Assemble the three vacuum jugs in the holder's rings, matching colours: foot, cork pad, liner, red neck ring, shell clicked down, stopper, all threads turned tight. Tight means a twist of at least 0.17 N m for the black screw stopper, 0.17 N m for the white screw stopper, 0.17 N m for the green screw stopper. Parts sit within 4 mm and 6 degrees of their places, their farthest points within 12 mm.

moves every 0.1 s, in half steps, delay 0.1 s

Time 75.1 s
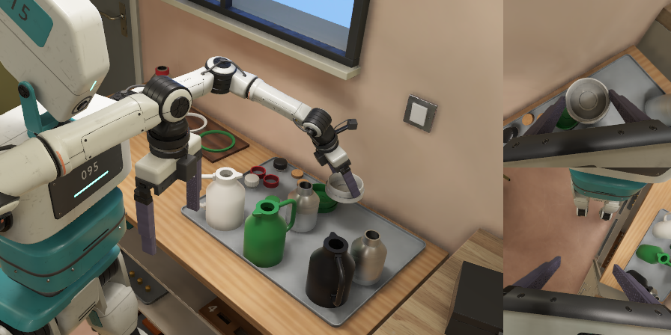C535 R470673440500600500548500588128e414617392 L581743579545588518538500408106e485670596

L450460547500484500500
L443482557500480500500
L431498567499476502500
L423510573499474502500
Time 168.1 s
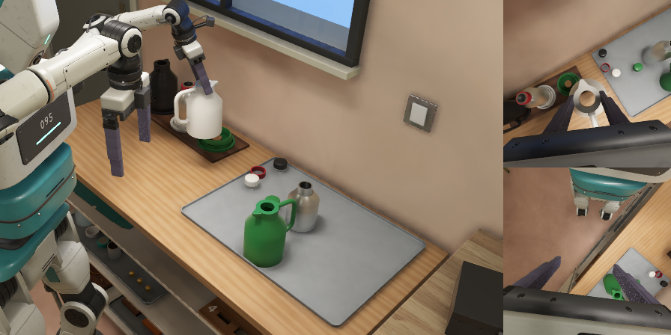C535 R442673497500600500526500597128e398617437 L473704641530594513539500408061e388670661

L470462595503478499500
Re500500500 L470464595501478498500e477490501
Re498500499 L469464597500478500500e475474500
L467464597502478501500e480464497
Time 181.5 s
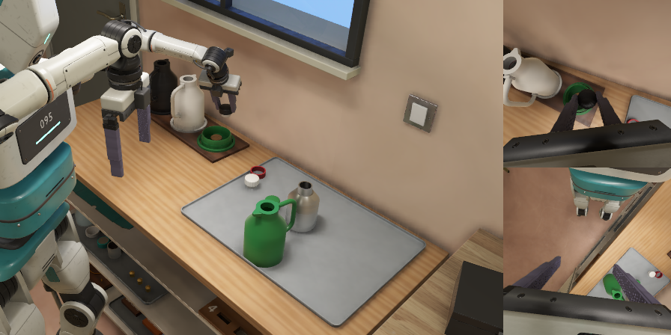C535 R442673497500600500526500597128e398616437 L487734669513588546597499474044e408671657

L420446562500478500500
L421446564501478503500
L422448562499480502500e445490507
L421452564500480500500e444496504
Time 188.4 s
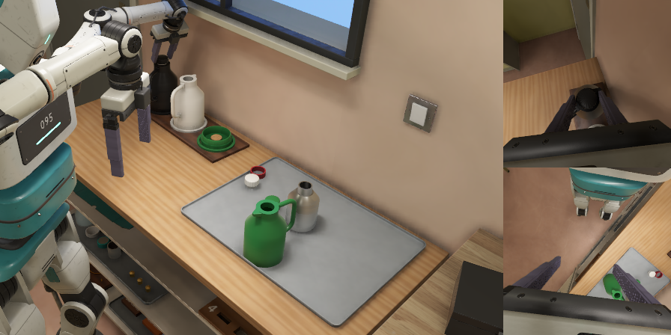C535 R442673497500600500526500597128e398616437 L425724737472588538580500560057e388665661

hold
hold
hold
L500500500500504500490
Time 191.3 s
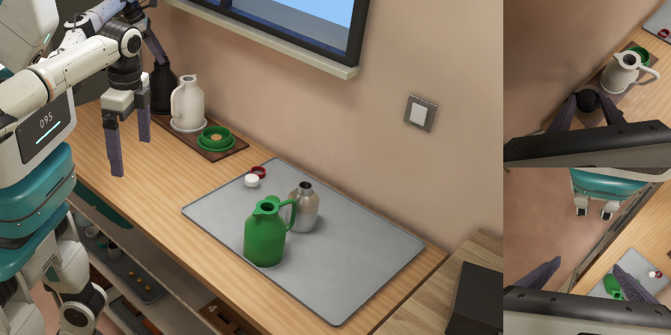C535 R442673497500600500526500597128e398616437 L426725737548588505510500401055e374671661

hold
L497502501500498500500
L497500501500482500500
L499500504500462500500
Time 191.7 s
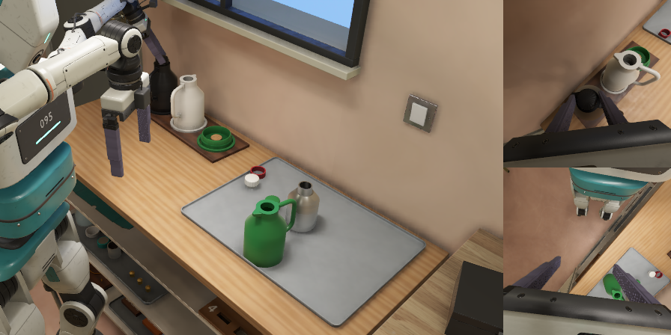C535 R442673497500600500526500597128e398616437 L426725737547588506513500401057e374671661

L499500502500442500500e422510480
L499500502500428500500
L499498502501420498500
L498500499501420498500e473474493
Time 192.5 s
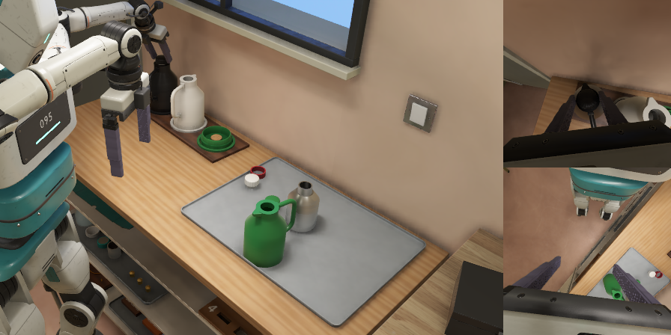C535 R442673497500600500526500597128e398616437 L425725738521588543590500456057e357665657

L496500499500418500500
L497500501501420498500
L497500501500420500500
L496500499500422500500
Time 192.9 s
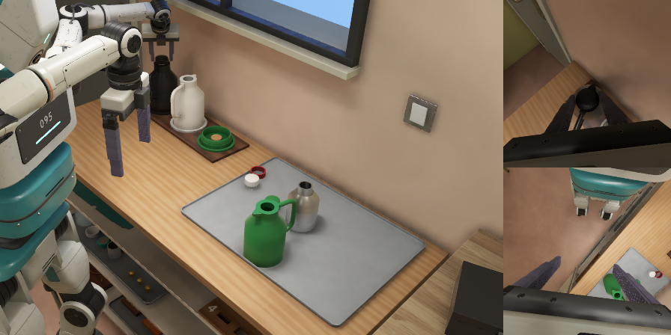C535 R442673497500600500526500597128e398616437 L425725738489588547597500522057e370662660

L499502497500434500500
L499500497502450501481
L498500499502474501500
L498500499500492500500
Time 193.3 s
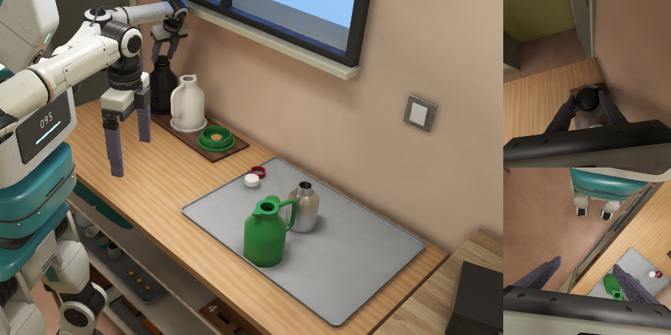C535 R442673497500600500526500597128e398616437 L425725737470588537578500562057e388664661

hold
hold
hold
L502500501500504500490
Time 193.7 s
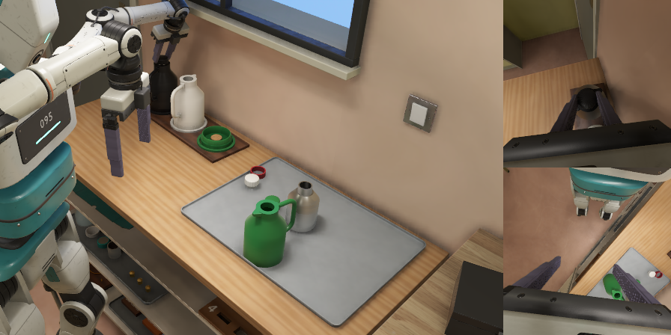C535 R442673497500600500526500597128e398616437 L424725737470588537577500563045e390664661

L502500501500520500490e468498500
L502500501500538500490
L501500503500558500500
L501500503500572500500e408490492
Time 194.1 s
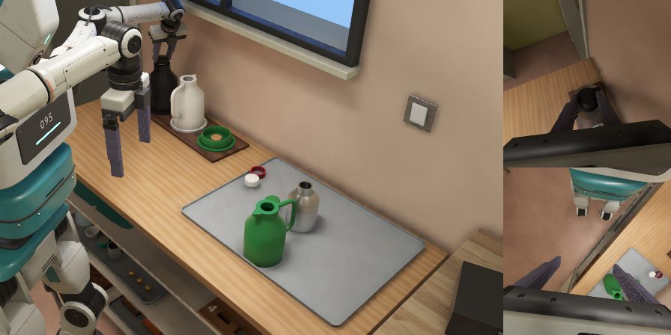C535 R442673497500600500526500597128e398616437 L425725738478588542589500546044e384664661

L504500501500578500500
L504500501500580500500
L504500499500580500500e428510482
L504500499500580500500
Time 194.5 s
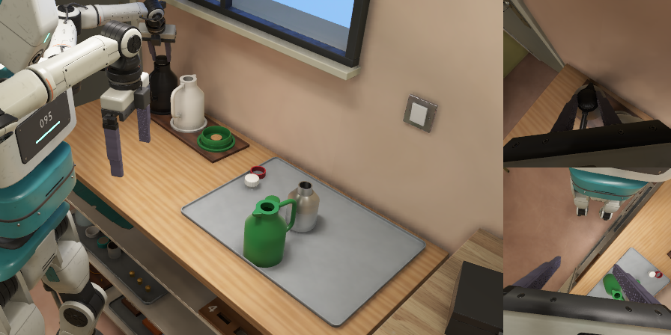C535 R442673497500600500526500597128e398616437 L425725738505588548599500489044e365662659

L504500499500580500500
L504500499500580500500e472536490
L504500499500582500500
L503500499500582500500
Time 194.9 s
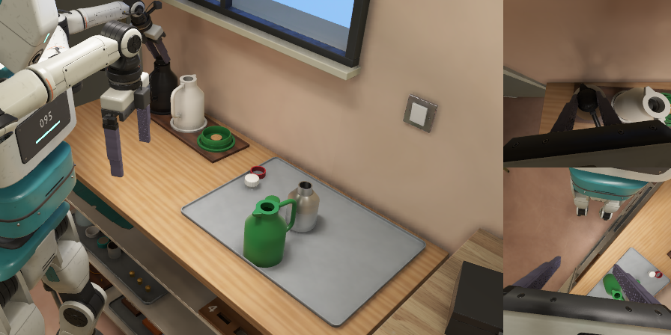C535 R442673497500600500526500597128e398616437 L426725737531588536576500435044e355667657

L503500497500580500500
L503500497500578500500
L503500499500566500500
L501500496500550500500
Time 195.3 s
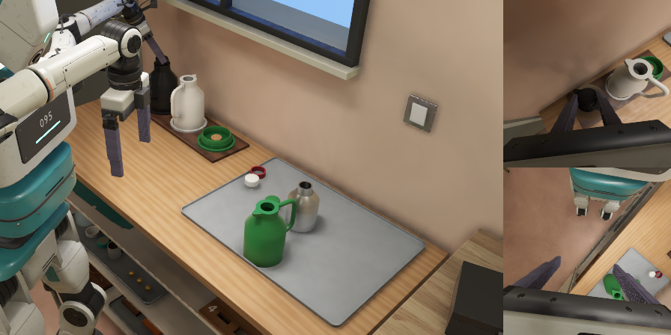C535 R442673497500600500526500597128e398616436 L426725737545588516533500406044e363672659

L501500496500528500500
hold
hold
hold
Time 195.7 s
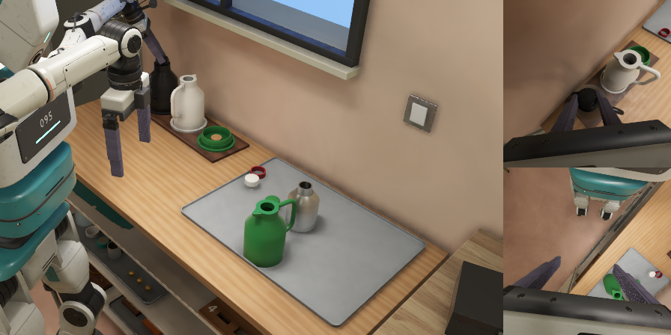C535 R442673497500600500526500597128e398616436 L426725737548588505510500401044e374671661

L500500500500500500513
hold
hold
hold
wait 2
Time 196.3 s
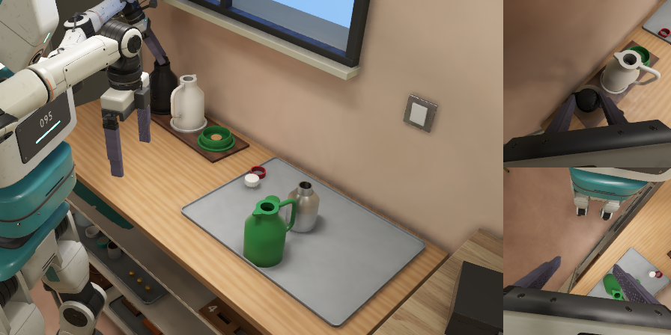C535 R442673497500600500526500597128e398616437 L426725737548588505510500401057e374671661

L500500500500490500500
L499500502500472500500e446512490
L497500501500452500500
L497500501500434500500
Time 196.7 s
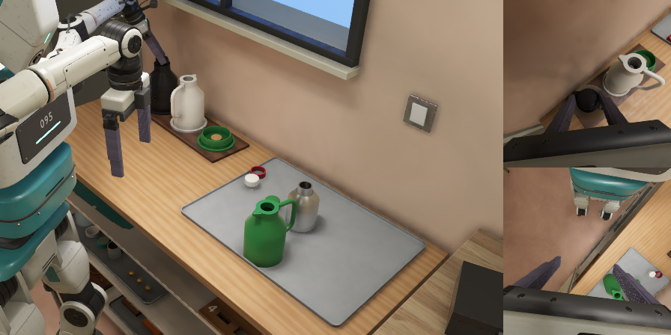C535 R442673497500600500526500597128e398616437 L426725737546588512524500403057e369672660

L497500501500424500500e441486480
L499500502501420498500
L499500502499418497500e484470492
L498500499498418499500
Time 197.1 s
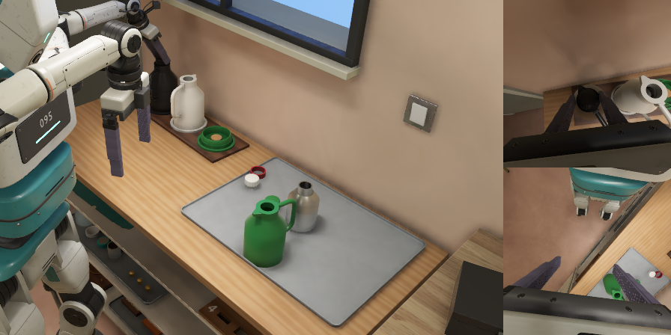C535 R442673497500600500526500597128e398616437 L426725738535588533567501426057e356669657

L498500499498420499500
L498500499501420498500e545476515
L497500501501418498500
L497500501500418500500
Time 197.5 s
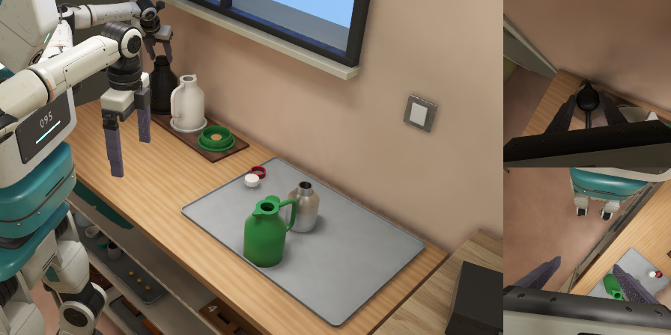C535 R442673497500600500526500597128e398616437 L425725738507588547599500485057e361662658

L496500501500418500500
L498500499500418500500e591512512
L499500497500428500500
L499500497500442500500
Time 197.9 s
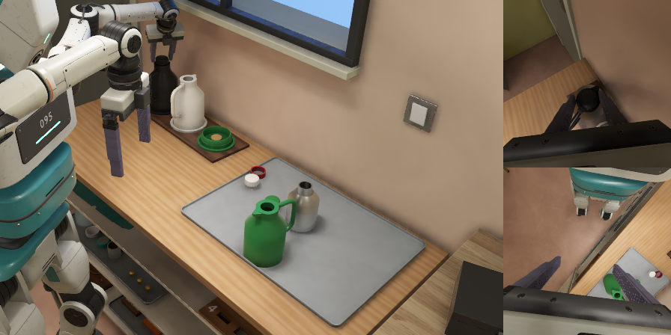C535 R442673497500600500526500597128e398616437 L425725738479588543590500544057e378662661

L498500499502462501481
L498500499502484501500
hold
hold
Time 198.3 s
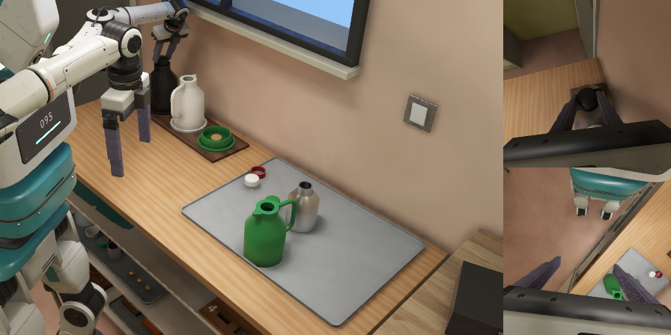C535 R442673497500600500526500597128e398616437 L424725737470588537577500563045e390664661

hold
hold
L500500500500510500490
L500500500500528500490
L501500503500548500490e433488498
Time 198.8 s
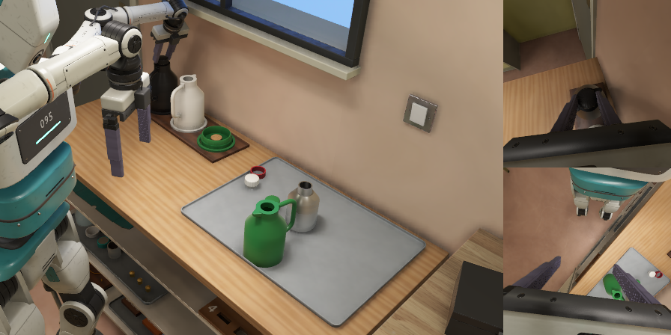C535 R442673497500600500526500597128e398616437 L424725737471588538579500561044e389664661

L501500503500566500500
L502500501500578500500
L502500501500582500500e410498484
L504500501500580500500
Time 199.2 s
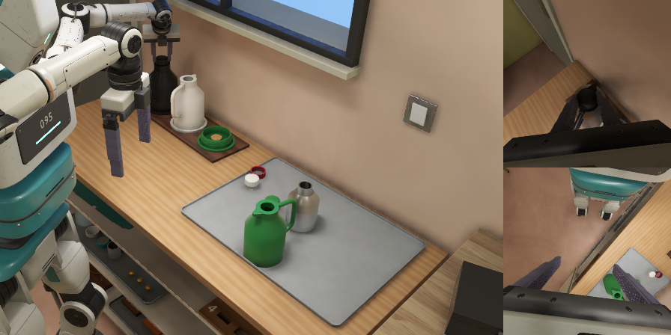C535 R442673497500600500526500597128e398616437 L425725738491588547598500519044e372660660

L504500501500580500500
L504500499500580500500e448520485
L504500499500580500500
L504500499500582500500e484538497
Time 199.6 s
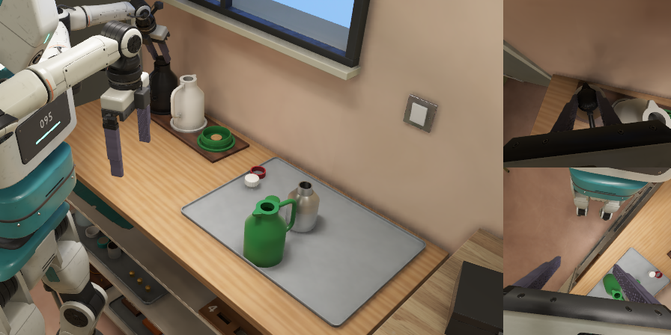C535 R442673497500600500526500597128e398616437 L425725738519588544592500460044e357663657

L503500499500582500500
L503500499500580500500
L503500499500580500500
L503500497502574501500
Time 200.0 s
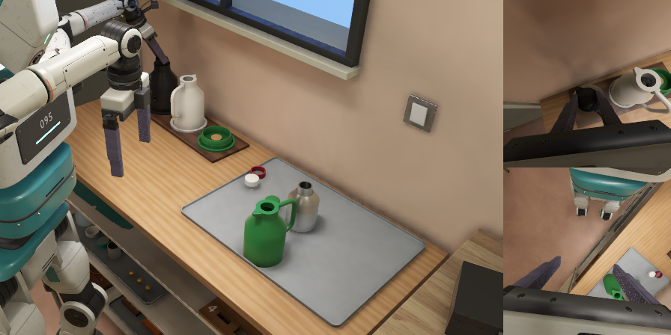C535 R442673497500600500526500597128e398616437 L426725737543588522547500412044e357670658

L503500497502558501500
L501500498500538500500
L501500498500518500500
hold
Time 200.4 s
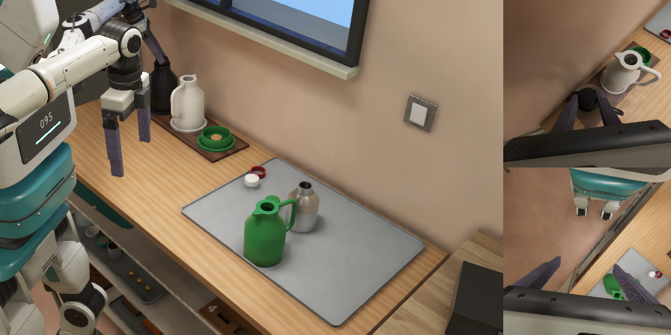C535 R442673497500600500526500597128e398616437 L426725737548588505511500401044e373671661

hold
hold
L500500500500500500513
hold
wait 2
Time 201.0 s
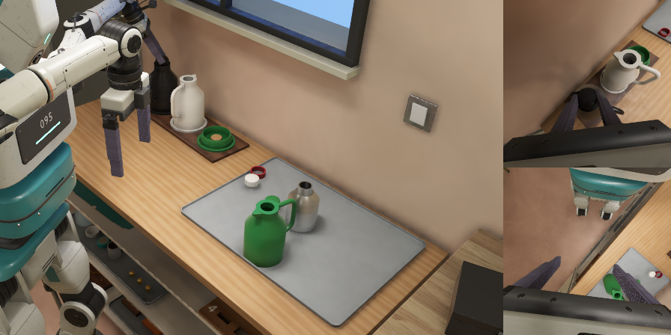C535 R442673497500600500526500597128e398616437 L426725737548588505510500401044e374671661

L500500500
hold
L499500502500490500500
L499500502500472500500
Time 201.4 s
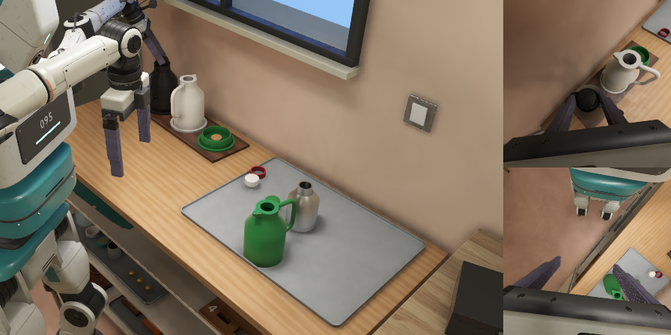C535 R442673497500600500526500597128e398616437 L426725737548588505511500401057e374671661

L497500501499452502500e426508481
L497500501500434500500
L499500502501422498500
L499500502501418498500e462472487
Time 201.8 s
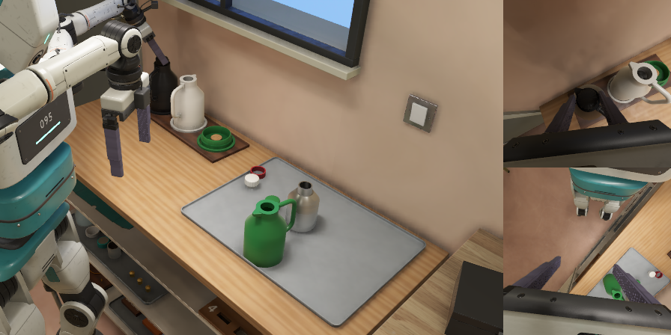C535 R442673497500600500526500597128e398616437 L426725737541588524549501413057e360671658

L500500500498420499500
L500500500498420499500
L497500501501418498500e525466506
L497500501501418498500
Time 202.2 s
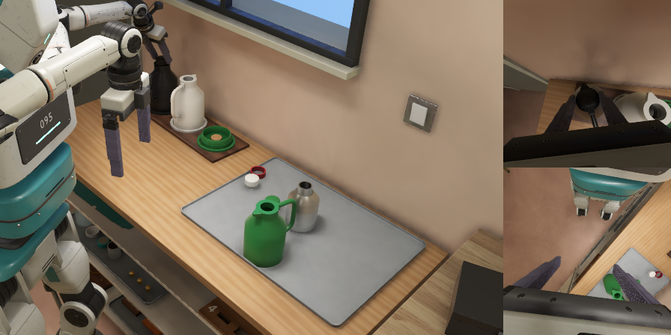C535 R442673497500600500526500597128e398616437 L425725738520588543590501456057e357663657

L497500501501420498500
L496502501500420500500e570496517
L496500499500418500500
L498500499500418500500
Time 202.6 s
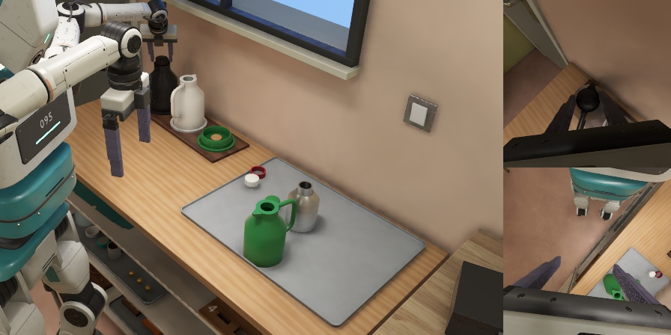C535 R442673497500600500526500597128e398616437 L425725738493588547599500515057e368660660

L498500499500428500500
L499500497500442500500
L499500497500462500481
L498500499502484501500
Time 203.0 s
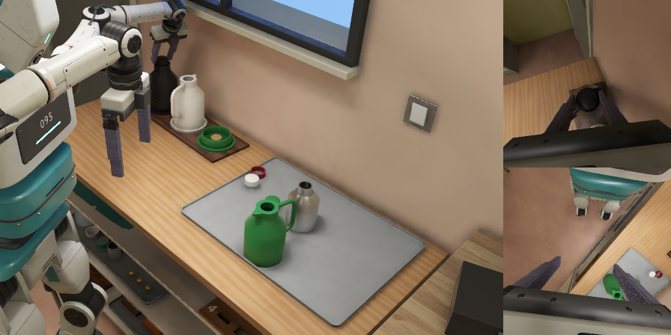C535 R442673497500600500526500597128e398616437 L425725737471588538580500560057e387663661

hold
hold
hold
hold
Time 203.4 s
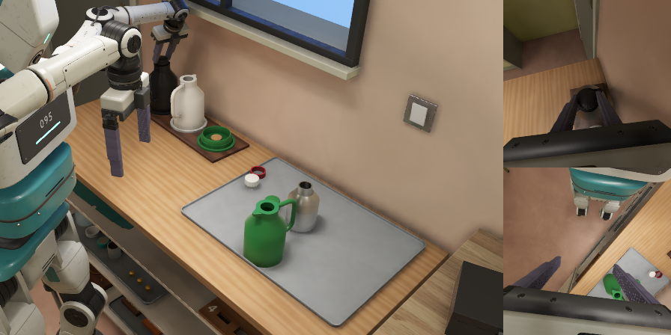C535 R442673497500600500526500597128e398616437 L424725737470588538578500563045e390663661

L500500500498510499490
L502500501498528499490
L502500501500548500490e431486498
L502500501500566500500
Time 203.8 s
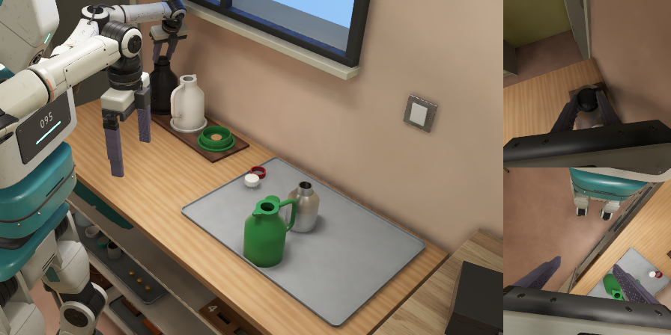C535 R442673497500600500526500597128e398616437 L425725738475588541586500551044e386662661

L502500501498576499500
L502500501498580499500e416496486
L503500499498580499500
L503500499498580499500
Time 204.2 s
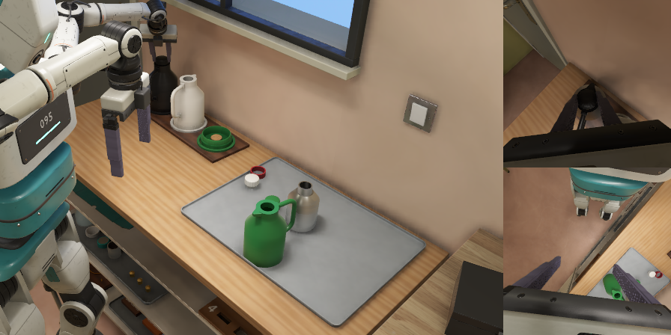C535 R442673497500600500526500597128e398616437 L425725738502588548600500497044e367659659

L503500499498580499500e451524488
L503500499499580502500
L503500497499580502500
L503500499500580500500e503544505
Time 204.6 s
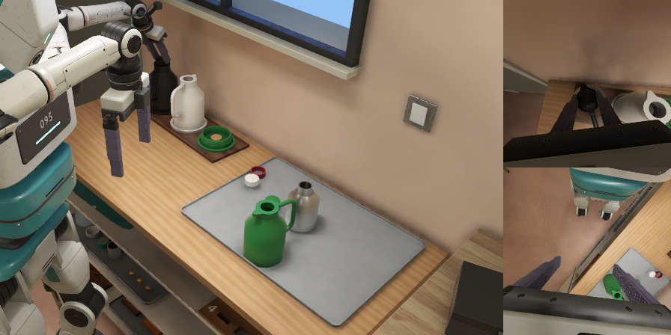C535 R442673497500600500526500597128e398616437 L426725738528588539581500441044e356664657

L503500499500582500500
L503500499499582502500
L501500496499572502500
L501500496502558501500
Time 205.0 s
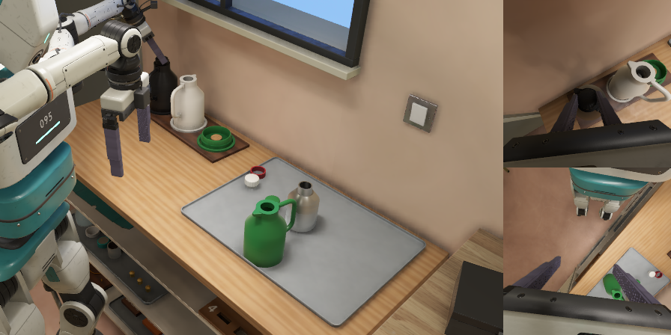C535 R442673497500600500526500597128e398616437 L426725737545588515533500406044e361671659

L501500498502538501500
L501500498500518500500
L500500500
hold
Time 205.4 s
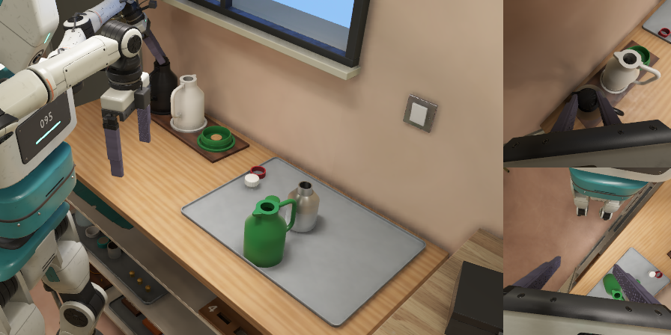C535 R442673497500600500526500597128e398616437 L426725737548588505510500401044e373671661

hold
L500500500500500500513
hold
hold
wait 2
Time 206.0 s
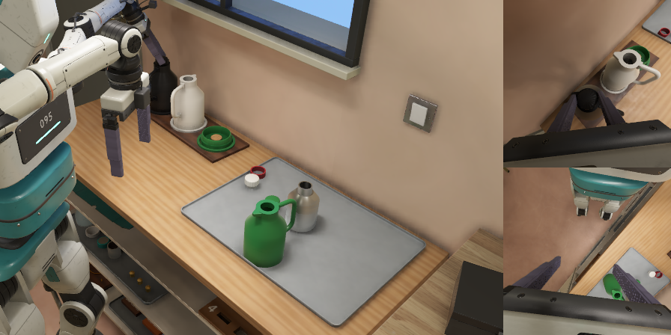C535 R442673497500600500526500597128e398616437 L426725737548588505510500400053e374671661

hold
L499500502500490500500
L499500502500472500500
L497500501499450502500
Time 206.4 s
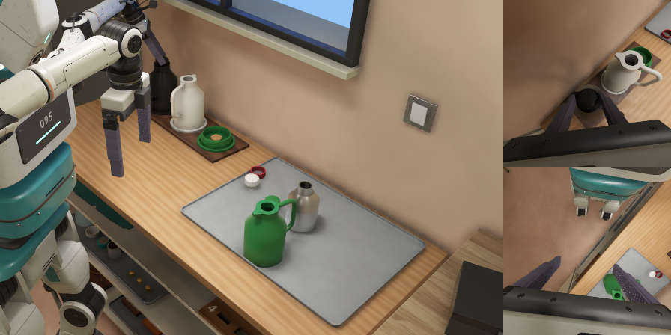C535 R442673497500600500526500597128e398616437 L426726737547588508516500401057e372671661

L497500501500432500500e423498478
L499500502501424498500
L499500502501420498500
L498500499498420499500e489458494
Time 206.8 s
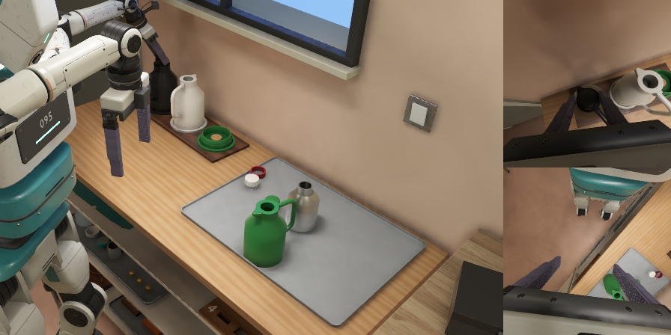C535 R442673497500600500526500597128e398616437 L426726738537588530562501421057e357669657

L498500499498420499500
L499500502501418498500e529468508
L499500502501418498500
L498500499500418500500
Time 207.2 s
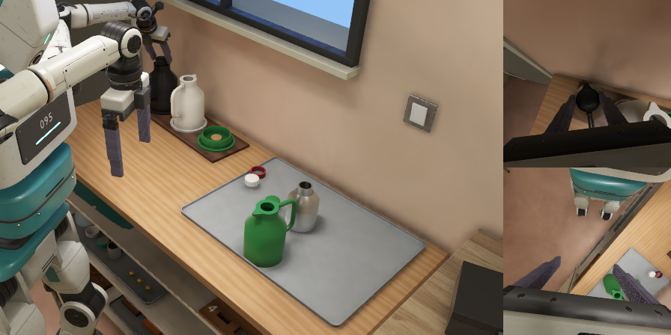C535 R442673497500600500526500597128e398616437 L425725738517588545593500463057e358661657

L496500501500418500500
L498500499501420498500e578510518
L496500499500420500500
L496500499500428500500
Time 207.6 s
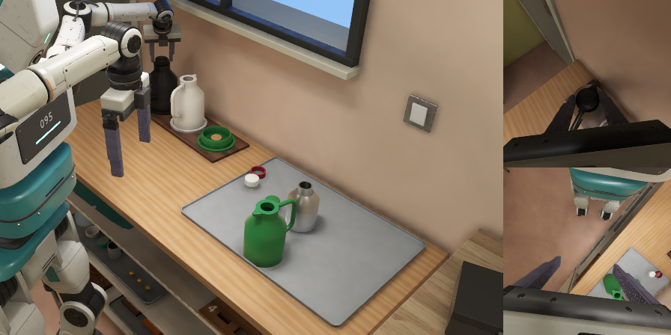C535 R442673497500600500526500597128e398616437 L425725738486588546595500530057e373659660

L498502499500442500500
L499500497502462501481
L499500497502484501500
hold
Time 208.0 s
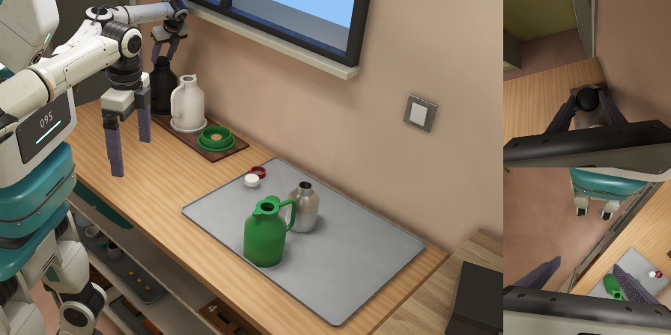C535 R442673497500600500526500597128e398616437 L424726737470588537578500563057e389663661

L499500502500500500500
hold
hold
L499500502500512500490
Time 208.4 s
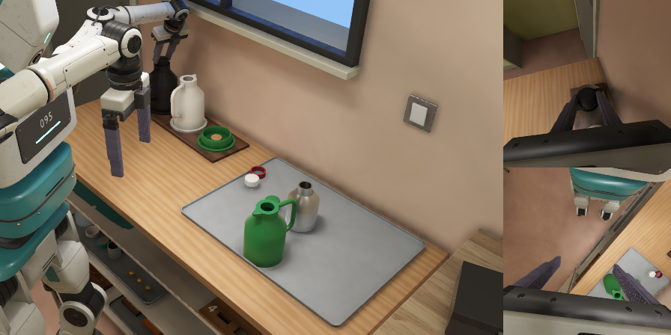C535 R442673497500600500526500597128e398616437 L424726737470588537577500563045e390663661

L501502503500530500490
L501502503500550500490
L501504503500570500500e410482493
L501504503500582500500
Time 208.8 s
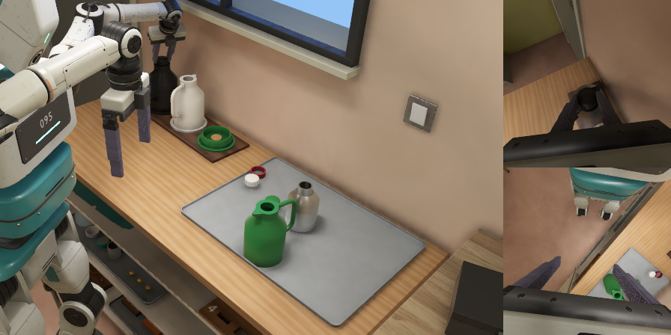C535 R442673497500600501526500597128e398616437 L425726737481588544592500540045e382660661

L503504503500586500500
L504508501500588500500e423508485
L504518501500588500500e432522483
L506524500500586500500e449534487
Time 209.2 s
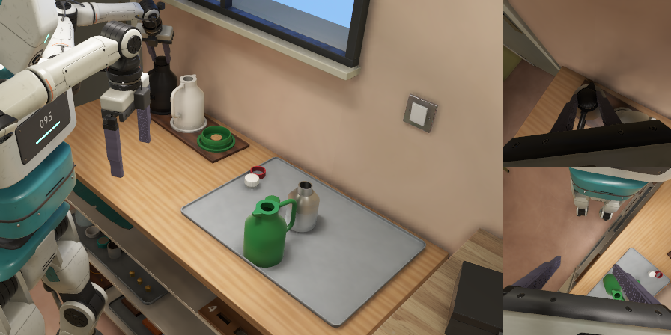C535 R442673497500600501526499597128e398616437 L425726738511588547598500478045e363659658

L506530500499586502500e465546490
L506532500497580501500e486548497
L504532499497568501500e501544503
L504532499497550503500
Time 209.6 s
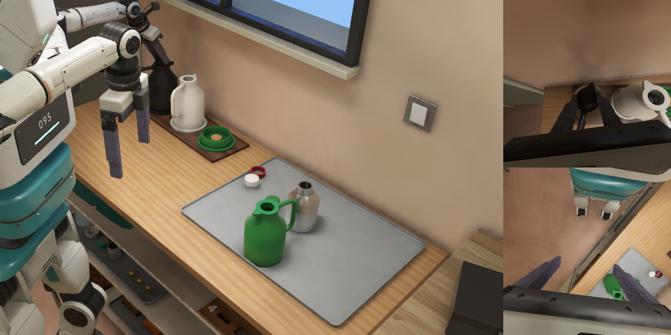C535 R442673496500600501526499597128e398616437 L425726737535587535571500430045e355666657

L504532499
L503532499497512503500
hold
hold
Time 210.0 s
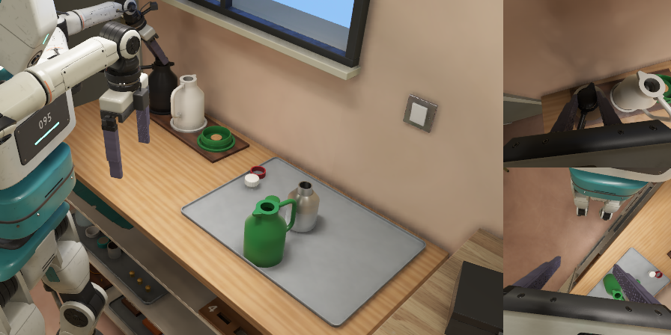C535 R442673496500600501526499597128e398616437 L426726737540586531561500421045e355669657

L503518499
L503506499496508505517
L503504499
hold
